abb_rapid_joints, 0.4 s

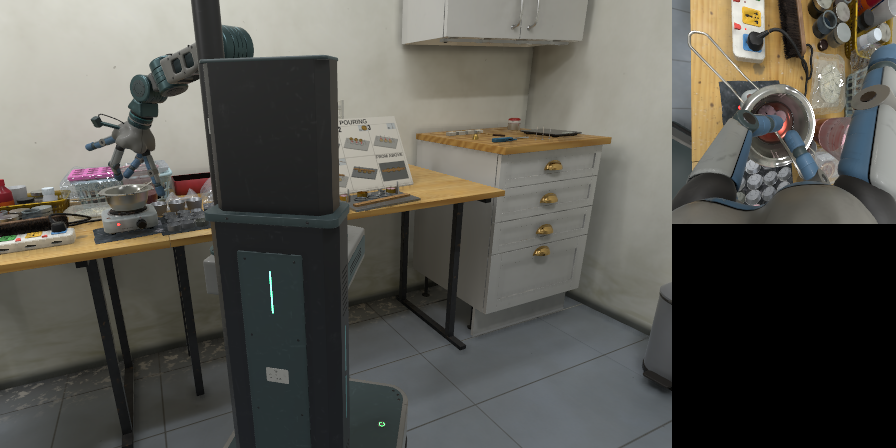R joints -92 21 -1 115 -10 37 81, 144 588 164, 2 49 -87, 100 -3 0, 10, tips 0 -15 158, 124 0 138, 0 15 157, -124 0 138. Torso joints 450. Base. Camera -870 -289 391, 92 24 -31, 24 -97 -2
MoveAbsJ [-92.1,21.0,-1.2,115.0,-10.4,37.2,81.2], vmax, fine, tool0;
g_MoveTo 10.3;
Set_thumb [0.0,-14.6,157.5];
Set_index [123.8,0.0,138.4];
Set_middle [0.0,14.7,157.2];
Set_ring [-123.8,0.0,138.4];
Set_torso [449.7];
Set_base [0.0,0.0,0.0];

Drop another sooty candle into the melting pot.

MoveAbsJ [-92.5,24.6,-12.3,117.9,-1.9,45.4,87.0], vmax, fine, tool0;
g_MoveTo 10.4;
Set_index [124.0,0.0,138.0];
Set_middle [0.0,14.6,157.2];
Set_ring [-124.0,0.0,138.0];
Set_base [0.1,0.0,0.0];
